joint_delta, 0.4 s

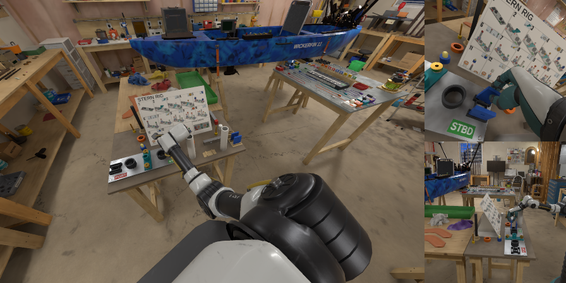R joints 27 0 78 -11 -61 26, 623 -258 945, 19 7 -98, 91 -39 15, 3, tips 14 37 124, 23 54 125, 7 55 125, -10 43 56, -22 42 51. Torso joints 444. Base. Head -41 47. Camera 52 -56 1546, 51 -45 -73, -66 -75 0

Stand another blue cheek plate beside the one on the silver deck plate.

R513472453417510496498t501514495i498492497m499491496r500500500l500500500 B500500500 E501500
